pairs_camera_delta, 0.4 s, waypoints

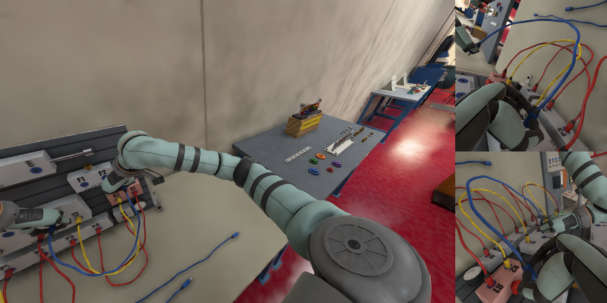R -323 111 472, -28 35 90, -79 45 -42, 2, tips 15 28 91, 15 48 92, 6 38 53. L -490 221 427, -37 68 63, -76 17 -63, 1, tips 14 -29 90, 16 -48 91, 6 -37 53. Base. Head -38 31. Camera 638, 5 -82 -57

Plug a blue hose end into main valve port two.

R: position x=+0 y=+0 z=+0 rotation rx=+0.0 ry=+0.0 rz=+0.1 grip=-2 thumb thumb_x=+1 thumb_y=+9 thumb_z=-5 index index_x=+2 index_y=-10 index_z=-6 middle middle_x=+0 middle_y=+0 middle_z=-1 | L: position x=+0 y=+0 z=+0 rotation rx=+0.2 ry=-0.1 rz=+0.1 grip=-1 thumb thumb_x=+2 thumb_y=-8 thumb_z=-3 index index_x=+1 index_y=+9 index_z=-5 middle middle_x=+0 middle_y=-1 middle_z=-1
